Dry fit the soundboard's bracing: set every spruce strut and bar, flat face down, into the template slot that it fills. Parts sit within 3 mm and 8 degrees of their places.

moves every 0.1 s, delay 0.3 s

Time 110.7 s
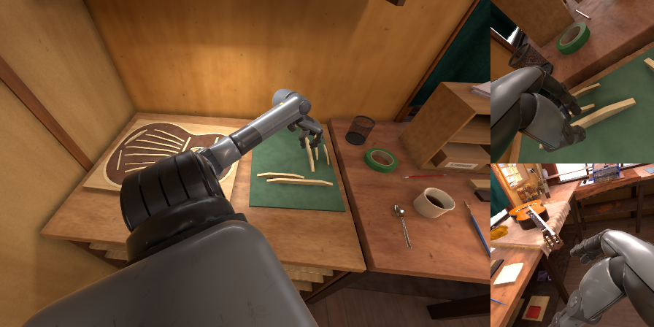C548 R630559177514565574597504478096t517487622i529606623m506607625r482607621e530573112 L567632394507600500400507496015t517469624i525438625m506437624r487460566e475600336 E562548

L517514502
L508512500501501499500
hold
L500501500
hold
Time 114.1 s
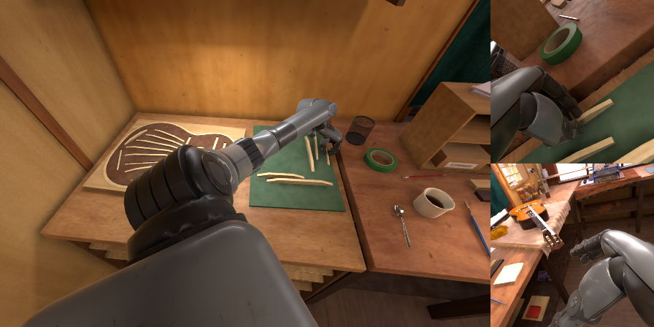C548 R630559177514565575598504478096t517487622i529606623m506607625r482607621e530573112 L588644397507600499401508511003t517462624i524442625m506442625r487460564e499594339 E562548

hold
Lr500499497
hold
L500499500
L499494501r500499499
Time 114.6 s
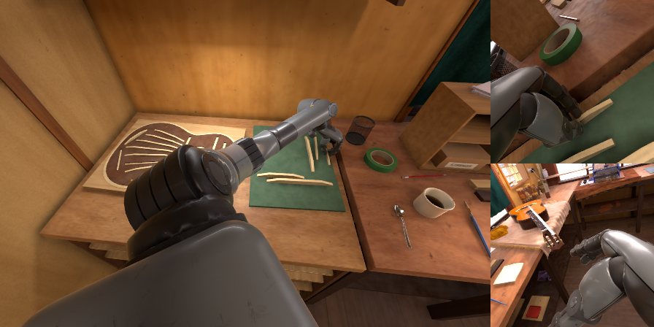C548 R630559177514565575598504478096t517487622i529606623m506607625r482607621e530573112 L588644396507600499401508511002t517462623i524443624m506443624r487460560e499594338 E562548

L498487501
L496478500500498500500
L490474500500496500500
L475475500500492500500
L459480499500487500500
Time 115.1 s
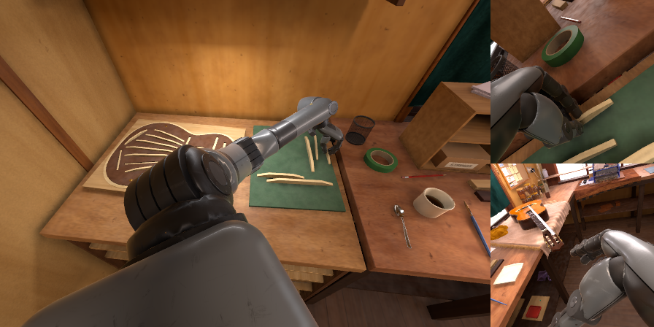C548 R630559177514565575598504478096t517487622i529606623m506607625r482607621e530573112 L588642396507600499401508511002t517462623i524443624m506443624r487458557e498594339 E562548

R499499500 L445488498500481500500
L437495498500478500500
L433499498500475500500
L434499498500473500500
L436499497500472500500
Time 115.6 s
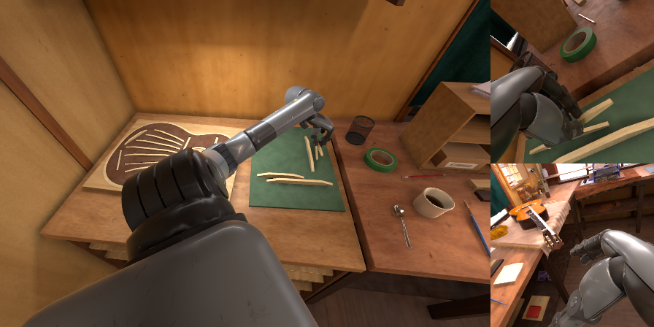C548 R630559177514565575598504478096t517487622i529606623m506607625r482607621e530573112 L571631396507600501401507491002t517462623i524443624m506443624r487458557e478600337 E562548

R500500499 L438500498500471501500e464513462
L439500498500470501500
L441500498500470501500
L444500499500471501500
L445500499500471501500
